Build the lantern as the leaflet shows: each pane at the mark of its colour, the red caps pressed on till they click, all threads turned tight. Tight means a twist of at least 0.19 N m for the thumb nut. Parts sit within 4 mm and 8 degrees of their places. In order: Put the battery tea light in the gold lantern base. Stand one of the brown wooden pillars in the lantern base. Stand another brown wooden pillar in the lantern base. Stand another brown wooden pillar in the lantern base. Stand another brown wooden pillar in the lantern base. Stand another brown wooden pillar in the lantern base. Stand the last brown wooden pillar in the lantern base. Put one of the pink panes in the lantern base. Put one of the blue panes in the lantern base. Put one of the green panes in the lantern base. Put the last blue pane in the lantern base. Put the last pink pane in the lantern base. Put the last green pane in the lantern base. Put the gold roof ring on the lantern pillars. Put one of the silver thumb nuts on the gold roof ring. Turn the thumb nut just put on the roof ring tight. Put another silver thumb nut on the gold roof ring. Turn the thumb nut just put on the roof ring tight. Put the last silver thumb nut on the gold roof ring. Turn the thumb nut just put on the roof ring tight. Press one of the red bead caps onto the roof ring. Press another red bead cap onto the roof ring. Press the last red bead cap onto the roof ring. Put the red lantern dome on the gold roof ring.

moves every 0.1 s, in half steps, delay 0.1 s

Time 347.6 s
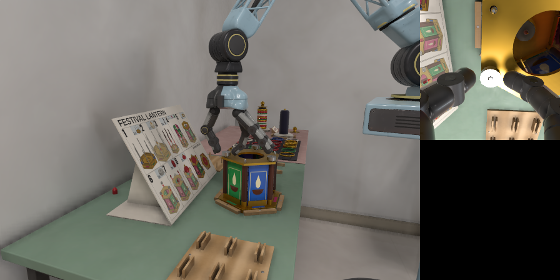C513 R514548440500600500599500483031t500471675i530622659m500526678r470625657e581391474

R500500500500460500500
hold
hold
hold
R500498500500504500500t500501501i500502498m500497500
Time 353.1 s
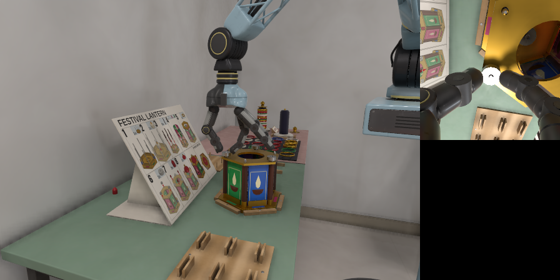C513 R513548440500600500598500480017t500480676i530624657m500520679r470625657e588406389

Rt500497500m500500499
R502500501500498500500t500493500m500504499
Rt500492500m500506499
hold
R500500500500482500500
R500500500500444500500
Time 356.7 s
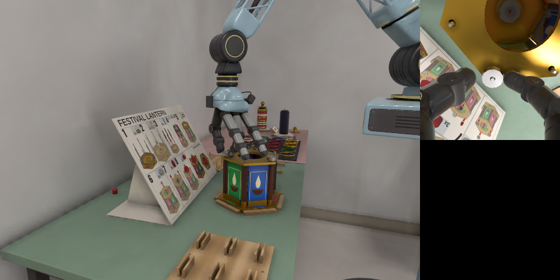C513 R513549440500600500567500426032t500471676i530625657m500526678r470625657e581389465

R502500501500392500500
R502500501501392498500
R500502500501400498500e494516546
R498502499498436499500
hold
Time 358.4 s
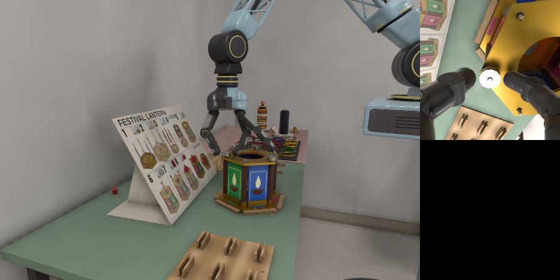C513 R514549439500600500600500502029t500472676i530625657m500525678r470625657e580393477

R500500500500512500500t500505500m500496500
R500498500499546502500t500504500m500496500
R500498500499582502500t500501500m500499500
R503498499500602500500t500503499i500497503m500494498r500497503
R500500500500606500500t500506497i500494505m500489496r500493506
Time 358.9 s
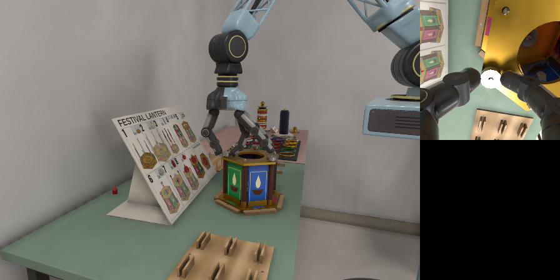C513 R514549439500600500593500462023t500477676i530624657m500522678r470625657e581391471

R500500500500608500500t500507497i500493506m500489496e504488444
R500498500500608500500t500508497i500492506m500488496r500492506
R500498500500606500500t500507498i500492506r500492506
R500498500500606500500i500492506r500492506
R500498500499606502500i500492505r500492505
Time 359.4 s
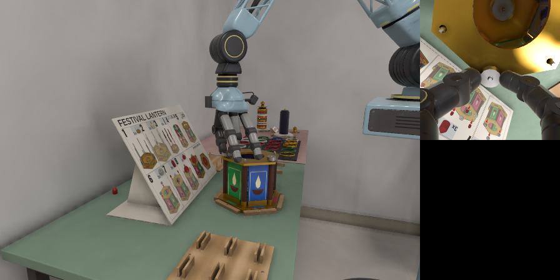C513 R514549439500600500523500403020t500478675i530614665m500521678r470614666e582388458

R500498500500606500500i500492505r500492505e505494447
R500498500500606500500i500492505r500492505
R499500502500606500500i500492505r500492505
R499500502500606500500i500492504r500492504
R500500500500608500500i500493504r500495502
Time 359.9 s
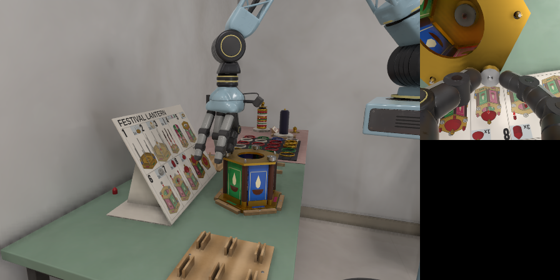C513 R514549439500600500435500424020t500478675i530602673m500521678r470602673e583387446

R500500500500608500500i500494503r500497501
R500500500502606501500r500496501
R499500502502606501500e506504445
R500500500500606500500
R500500500499606502500
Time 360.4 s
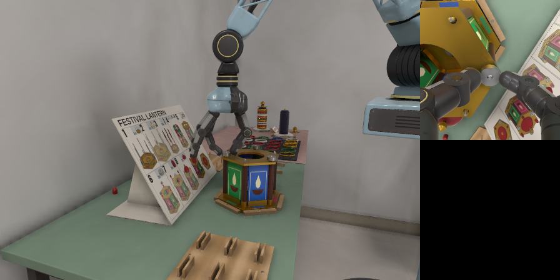C513 R514549440500600500400500510019t500478676i530595676m500520677r470595676e584388434

R501502498500606500500m500492498
R501502498500608500500t500504499i500504498m500497499r500505498e505512443
R501504498500608500500i500507496r500508497
R500504500500606500500i500509495r500510496
R502506501500606500500i500508496m500496499r500508496
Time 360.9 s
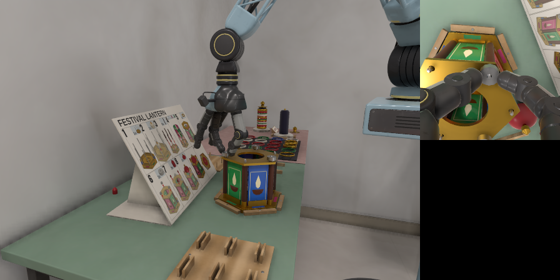C513 R513548439500600500450500587015t500480675i530600674m500518677r470600674e586391421

R502504501500606500500
R502504501502608501500i500503498r500503498
R500506500502608501500e501526436
R503506499500606500500
R503506499500604500500
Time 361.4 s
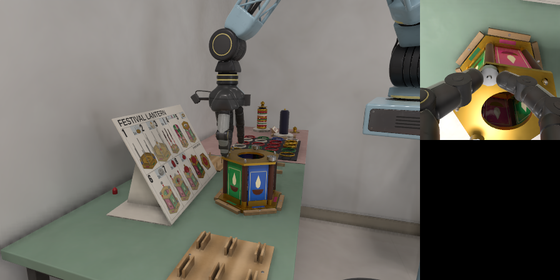C513 R513548439499600500541500591014t500480675i530606670m500517676r470607670e587396407

R503504499500602500500
R502506501501602498500e499536440
R503506499498602499500
R502508496498600499500i500501500m500496500
R501506498500598500500t500502500e500540445
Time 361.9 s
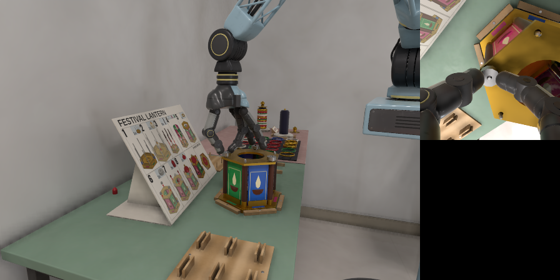C513 R513548440499600500597501523013t500481675i530607670m500517676r470607670e588403394

R501506498500574500500m500497500
R500508496500536500500m500496499
Rt500503499i500498501m500494499r500499501
Rt500503499i500496502m500493499r500496502
Rt500504499i500494503r500494503
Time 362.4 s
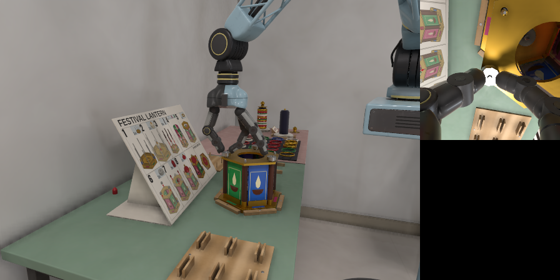C513 R514548440500600500598500481010t500483674i530607670m500516676r470607670e588407388

R498500499500500500500t500503499i500493504r500494503
Ri500492504m500493498r500493503
Rt500502500m500492498r500494503
R500504500i500495502r500495502
R500500500500500500500t500501500
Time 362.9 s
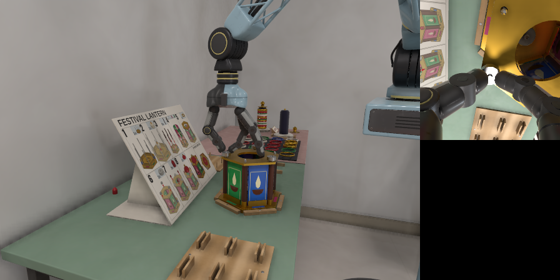C513 R514548439500600500598500480006t500486674i530597675m500515677r470597675e589407388

Rr500498501
hold
hold
R500508500500496500500
R500512500500488500500t500498500i500504498m500495498r500504498
R498512499500456500500t500492501i500517491m500503500r500517491
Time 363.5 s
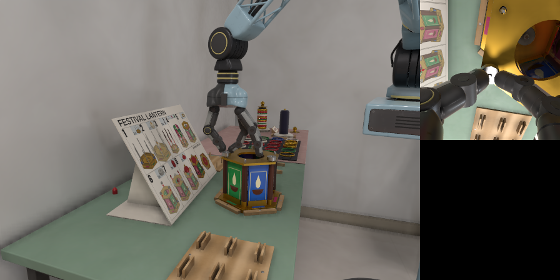C513 R514548439500600500598500481004t500487674i530595676m500514677r470595676e588406388

R497512501500422500500t500486502i500521488m500510501r500521488
R499510502500400500500t500485502i500521486m500512502r500517490
R501508503500396500500t500487502i500515488m500513503r500515488e493472552
R502504501500396500500t500494501i500510492m500508502r500511491
R502500501500396500500m500502500
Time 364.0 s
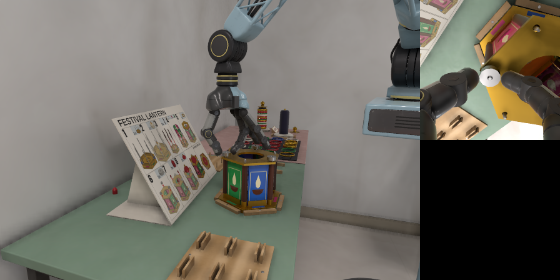C513 R513549439500600500587500550031t500472676i530621660m500527678r470619661e587400400

R500502500506396496500m500499500
R500508500515396492500
R500508496515424492500
R500504496509466495500
R499500502503494499500
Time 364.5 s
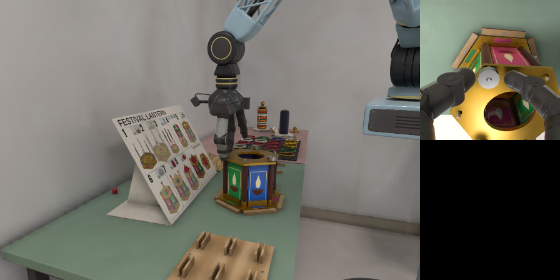C513 R513550439502600509524491597033t500471676i530625657m500527678r470625657e587398404

R502500501
hold
hold
R500500500500502500500t500501500m500499500
R498500499500504500500t500504500m500495500
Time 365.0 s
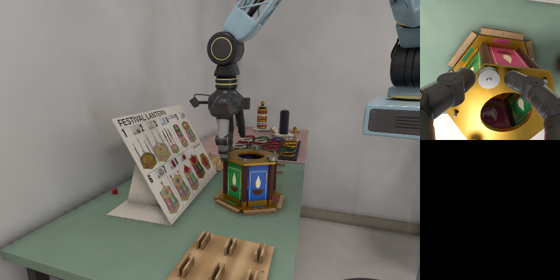C513 R514550439502600509524491597033t500471676i530625657m500527678r470625657e587398403

R498498499500506500500t500508500m500492500
R500500500500506500500t500510500m500490500
R502500501500506500500t500502500i500499501m500496499r500499501
R502500501500508500500t500506497i500496503m500488495r500495504
R502502501500518500500t500513494i500493506m500479490r500493506
